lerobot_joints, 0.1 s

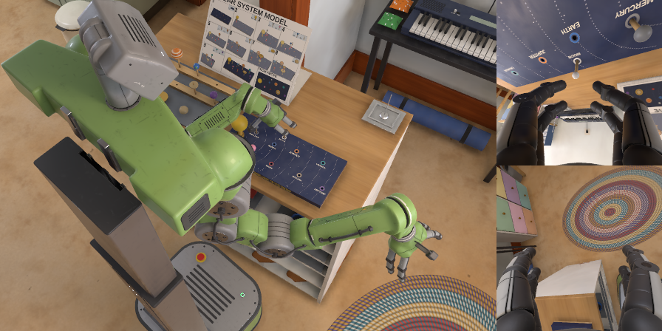R joints 52 -10 53 85 132 131 -93, 378 -574 1076, 26 -33 -91, -96 6 -29, 126, tips 18 -74 147, 18 74 147, -18 74 147, -18 -74 147. L joints -22 -1 16 98 150 95 69, 552 10 958, 52 -18 -84, 27 96 -5, 39, tips 18 27 146, 18 -28 147, -18 -27 146, -18 27 147. Torso joints 819. Base. Camera -215 -575 2260, 36 37 -85, 67 -74 -3
{"right_j1.pos": 51.7, "right_j2.pos": -9.9, "right_j3.pos": 53.4, "right_j4.pos": 85.4, "right_j5.pos": 132.2, "right_j6.pos": 131.0, "right_j7.pos": -93.3, "right_grip.pos": 100, "right_thumb_x.pos": 18.4, "right_thumb_y.pos": -73.8, "right_thumb_z.pos": 146.7, "right_index_x.pos": 18.4, "right_index_y.pos": 73.7, "right_index_z.pos": 146.7, "right_middle_x.pos": -18.4, "right_middle_y.pos": 73.7, "right_middle_z.pos": 146.7, "right_ring_x.pos": -18.4, "right_ring_y.pos": -73.7, "right_ring_z.pos": 146.7, "left_j1.pos": -22.3, "left_j2.pos": -1.5, "left_j3.pos": 16.2, "left_j4.pos": 98.2, "left_j5.pos": 149.7, "left_j6.pos": 95.3, "left_j7.pos": 68.6, "left_grip.pos": 31, "left_thumb_x.pos": 18.3, "left_thumb_y.pos": 27.2, "left_thumb_z.pos": 146.3, "left_index_x.pos": 18.4, "left_index_y.pos": -27.5, "left_index_z.pos": 146.5, "left_middle_x.pos": -18.4, "left_middle_y.pos": -26.9, "left_middle_z.pos": 146.4, "left_ring_x.pos": -18.4, "left_ring_y.pos": 27.0, "left_ring_z.pos": 146.8, "t1.pos": 818.6, "forward.pos": 0.0, "left.pos": 0.0, "turn_left.pos": 0.0}

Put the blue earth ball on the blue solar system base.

{"right_j1.pos": 51.6, "right_j2.pos": -10.0, "right_j3.pos": 53.4, "right_j4.pos": 85.4, "right_j5.pos": 132.2, "right_j6.pos": 131.0, "right_j7.pos": -93.3, "right_grip.pos": 100, "right_thumb_x.pos": 18.4, "right_thumb_y.pos": -73.8, "right_thumb_z.pos": 146.7, "right_index_x.pos": 18.4, "right_index_y.pos": 73.6, "right_index_z.pos": 146.7, "right_middle_x.pos": -18.4, "right_middle_y.pos": 73.6, "right_middle_z.pos": 146.7, "right_ring_x.pos": -18.4, "right_ring_y.pos": -73.6, "right_ring_z.pos": 146.7, "left_j1.pos": -18.2, "left_j2.pos": -3.7, "left_j3.pos": 19.2, "left_j4.pos": 101.8, "left_j5.pos": 147.1, "left_j6.pos": 101.7, "left_j7.pos": 65.1, "left_grip.pos": 31, "left_thumb_x.pos": 18.3, "left_thumb_y.pos": 26.7, "left_thumb_z.pos": 146.7, "left_index_x.pos": 18.4, "left_index_y.pos": -27.6, "left_index_z.pos": 146.6, "left_middle_x.pos": -18.4, "left_middle_y.pos": -26.9, "left_middle_z.pos": 146.2, "left_ring_x.pos": -18.4, "left_ring_y.pos": 27.3, "left_ring_z.pos": 146.3, "t1.pos": 818.6, "forward.pos": -0.1, "left.pos": 0.0, "turn_left.pos": 0.0}
